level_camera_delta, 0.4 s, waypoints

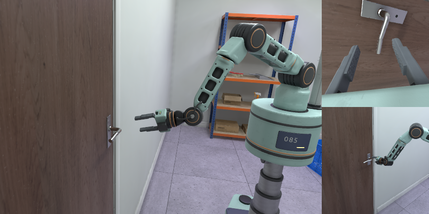R -74 346 904, -95 26 17, 31 88 36, 56. Camera 1416, 2 28 96, 100 -6 0

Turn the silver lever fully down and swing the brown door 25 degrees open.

R380555467465487511500
